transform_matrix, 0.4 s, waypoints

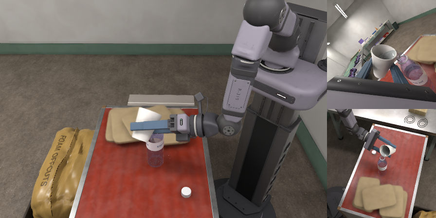R 543 -168 222, 55 -80 -24, -62 -20 -76, 59. Camera 917 325 805, -54 -55 -63, -72 70 0
matrix: -0.562 -0.617 0.551 0.543 -0.567 -0.197 -0.800 -0.168 0.602 -0.762 -0.239 0.222; gripper: 0.059

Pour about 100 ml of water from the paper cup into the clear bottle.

matrix: -0.583 -0.590 0.559 0.543 -0.574 -0.187 -0.797 -0.168 0.575 -0.786 -0.230 0.223; gripper: 0.058
